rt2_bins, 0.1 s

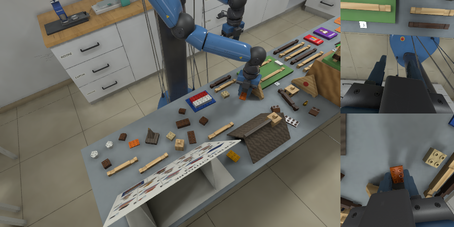R 400 162 33, 0 0 -100, -79 -61 0, 30. L 165 213 151, 0 0 -100, 0 -100 0, 50. Base. Camera 864 -356 750, -58 15 -80, 39 92 -11

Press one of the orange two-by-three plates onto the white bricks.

0 128 128 125 128 128 128 175 128 128 128 128 128 128 120 128 128 128
